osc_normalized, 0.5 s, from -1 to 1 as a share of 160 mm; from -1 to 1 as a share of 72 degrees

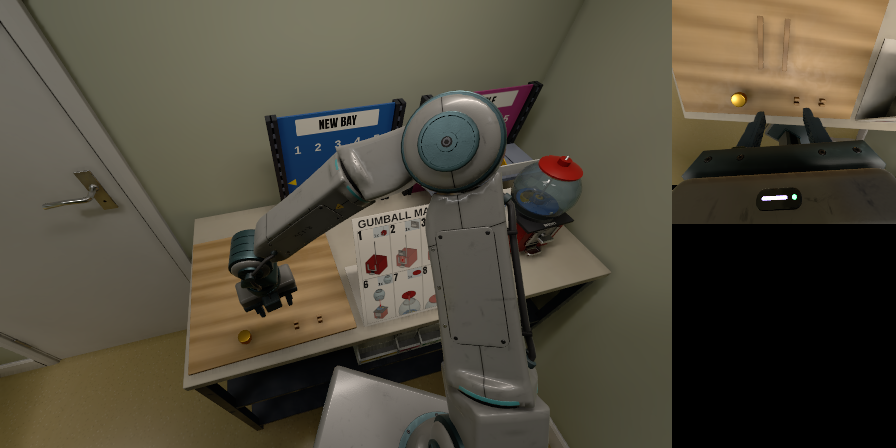R 257 386 133, 7 0 -100, 65 -76 5, 54. Base. Head 15 49. Camera -1 171 766, 64 18 -75, 27 -96 0

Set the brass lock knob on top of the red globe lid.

[-0.298, 0.411, -0.283, -0.004, 0.045, 0.061, 0.02, 0.000, 0.000, 0.000, 0.000, 0.000]
